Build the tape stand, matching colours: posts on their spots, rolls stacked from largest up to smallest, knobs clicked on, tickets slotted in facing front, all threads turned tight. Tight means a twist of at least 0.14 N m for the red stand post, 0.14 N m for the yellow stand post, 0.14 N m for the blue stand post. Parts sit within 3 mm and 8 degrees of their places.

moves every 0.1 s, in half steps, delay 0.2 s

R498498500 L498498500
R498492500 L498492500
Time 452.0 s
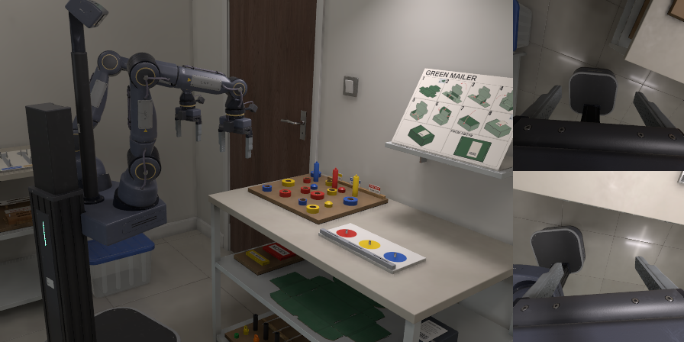C517 R482625686500600500577500436110e411550656 L429635782500600500577500437110e354555769

R498478500e500482500 L496480499e500482500
R496462499e500464500 L496464499e500464500
R496456499e500454500 L496454499e500454500
R496460499e502456500 L498460500e502458500
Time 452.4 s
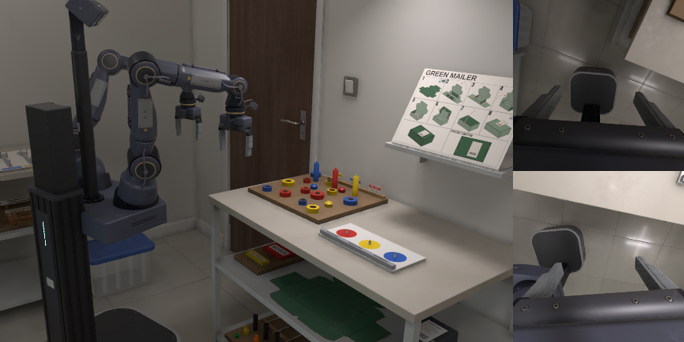C517 R482622686500600500577500436110e411549656 L429632782500600500577500437110e354555769

R498474500e502472500 L498474500e502472502
Le502488502
hold
R496498499
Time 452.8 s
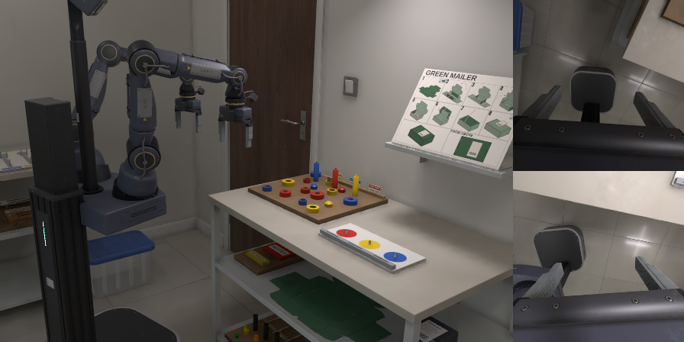C517 R482615686500600500577500436110e411540656 L429625782500600500577500437110e355546769

L496498499
hold
B500500498
B502498492
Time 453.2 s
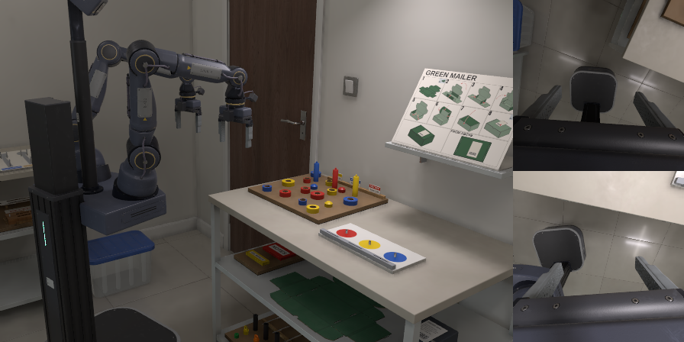C517 R482616686500600500577500436110e411540656 L429625782500600500577500437110e355546769

B504496483
B507494472
B508492463
B510490455
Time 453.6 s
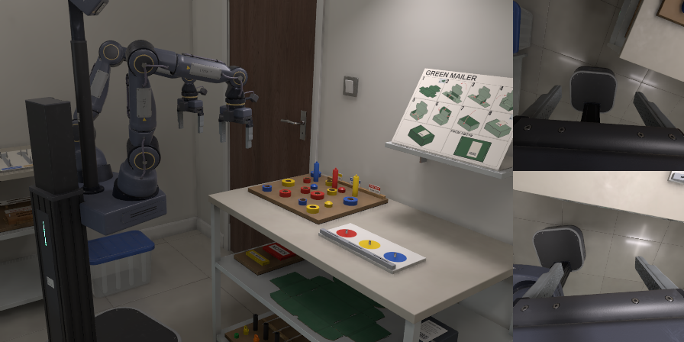C517 R483615682500600500575500434110e411540655 L433625780500600500575500434110e357546769

B512489447
B514487440
B515485433
B516484427
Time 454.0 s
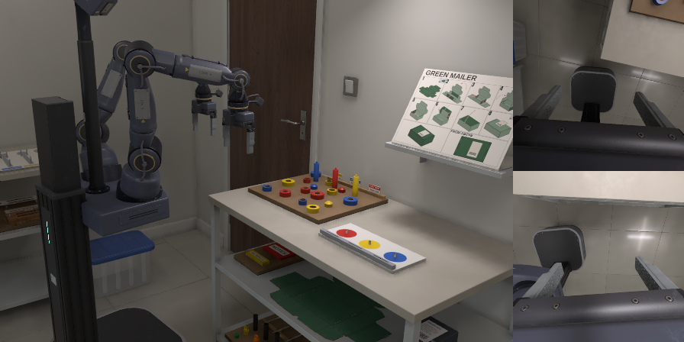C517 R485616665500600500565500424110e411540649 L449625769500600500566500425110e371546769

B517483422
B518482418
B518481415
B519481412
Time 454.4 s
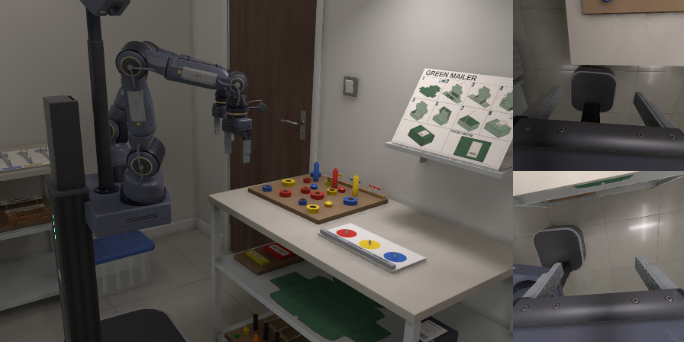C517 R484615639500600500548500412110e408540639 L471625748500600500548500412110e394546764

B519481413
B519481415
B518481416
B518481417
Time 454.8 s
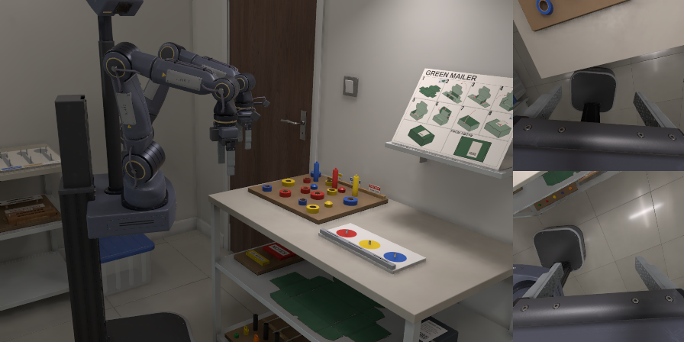C517 R477616609500600500525500403110e403540628 L490625718500600500525500403110e420546753

B517483422
B516484429
B514486434
B513487441
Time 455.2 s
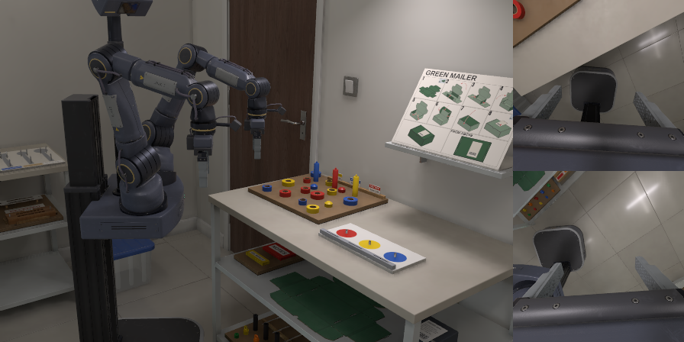C517 R463616583500600500502500400110e395540619 L501625687500600500502500400110e441546737

B512489447
B510491456
B508492464
B506494474
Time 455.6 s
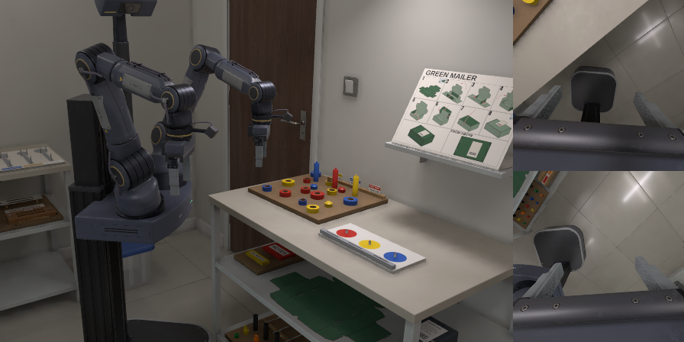C517 R449616568500600500485500401110e388540614 L504625664500600500486500401110e453546722

B504496483
B502499492
B502501493
B505502484
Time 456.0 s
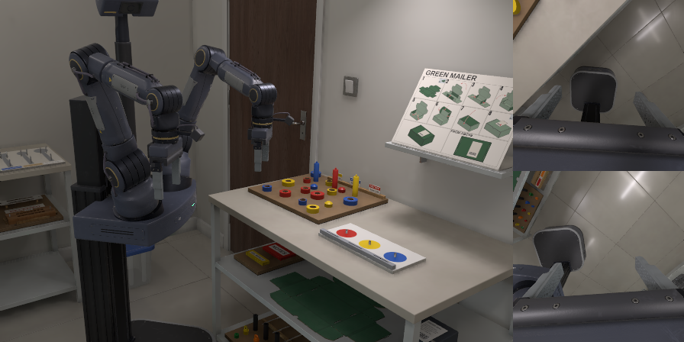C517 R443616562500600500478500402110e384540612 L505625653500600500479500402110e459546714

B509503471
B514504458
B517506447
B520507439
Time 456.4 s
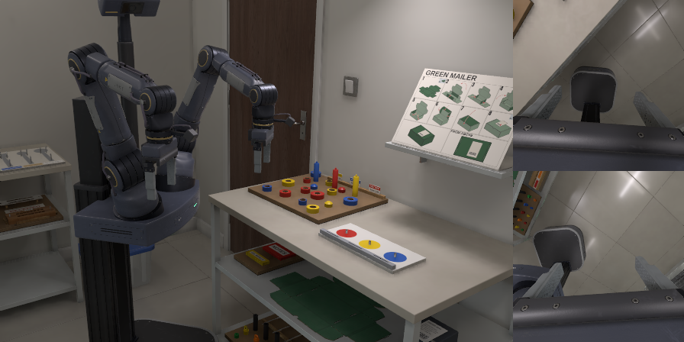C517 R439616560500600500473500404110e384540613 L505625648500600500474500404110e462546711

B522507430
B524507425
B526507419
B526508419
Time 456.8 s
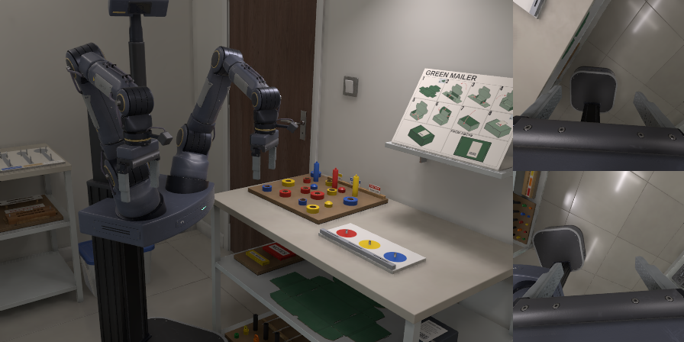C517 R425615555500600500456500410110e380540616 L506625630500600500457500410110e474546701

B526508419
B526508420
B525507424
B522506432
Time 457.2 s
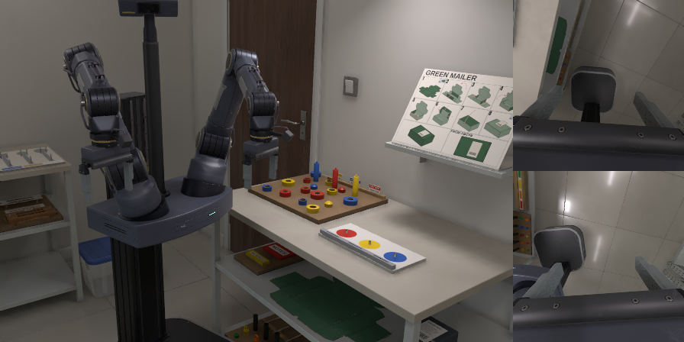C517 R406615553500600500436500423110e377540623 L502625606500600500437500422110e487546683

B519506439
B516505449
B513504459
B509503472
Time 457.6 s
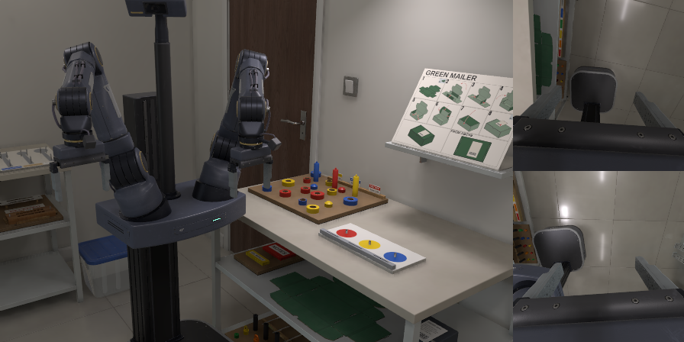C517 R390616553500600500423500436110e375540628 L495625588500600500423500436110e495546665

B504502485
hold
hold
hold
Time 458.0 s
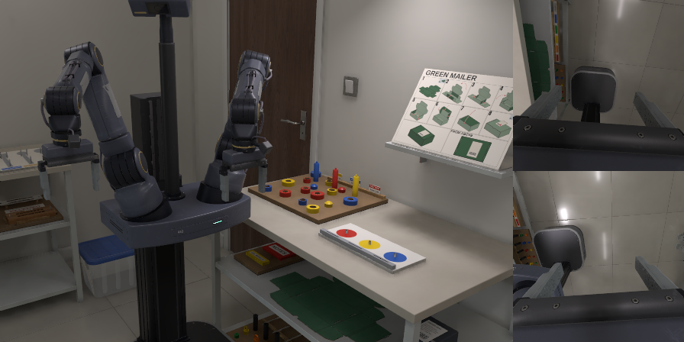C517 R384616555500600500419500442110e374540631 L491625582500600500419500441110e497546657

hold
E501500
E512501
E533503
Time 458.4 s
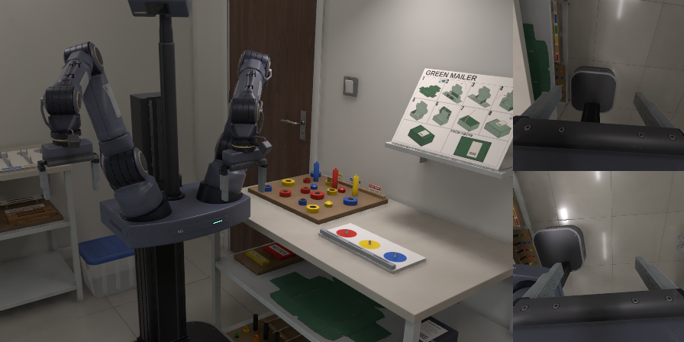C517 R384616555500600500419500442110e374540631 L491625582500600500419500441110e497546657

E561505
E591507
E619510
E642512
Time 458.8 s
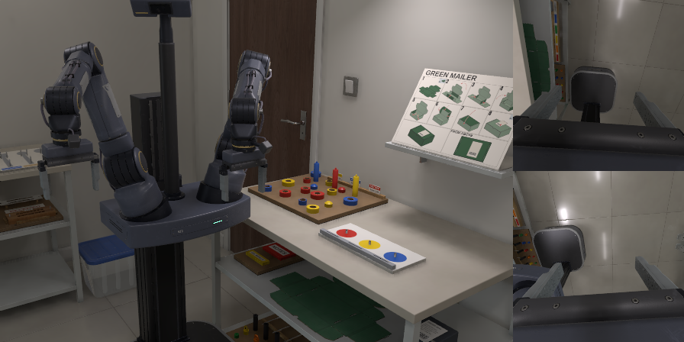C517 R384616555500600500419500442110e374540631 L491625582500600500419500441110e497546657

E659513
E671514
E676514
E676514
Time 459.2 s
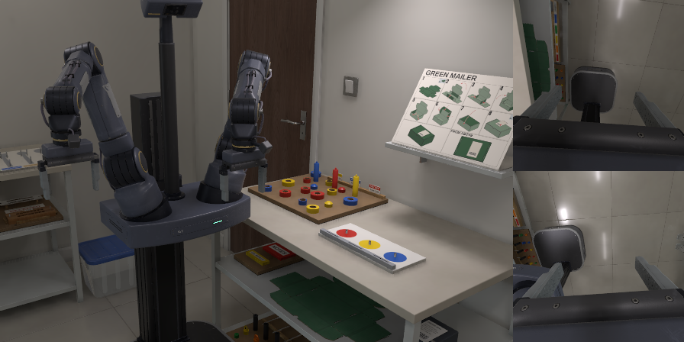C517 R384616555500600500419500442110e374540631 L491625582500600500419500441110e497546657

E668514
E654513
E634511
E608509
